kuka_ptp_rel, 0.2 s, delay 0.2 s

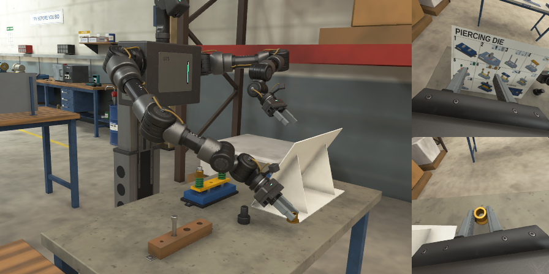R joints 59 20 -86 55 -6 -29 -95, 792 -182 61, 82 11 -56, 14 -99 0, 27. L joints 98 37 -107 128 -69 -57 -8, 583 215 279, 82 -7 -57, -8 -100 0, 60. Torso joints 833. Camera 1187 -1156 506, -59 78 -21, 79 61 4

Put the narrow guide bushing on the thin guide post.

R: PTP_REL {A1 -0.72, A2 6.32, A3 -1.00, A4 12.98, A5 0.61, A6 -3.57, A7 -1.32}
R: GRIP(15.6)
L: PTP_REL {A1 -0.07, A2 0.10, A3 0.05, A4 -0.06, A5 0.18, A6 0.01, A7 -0.27}
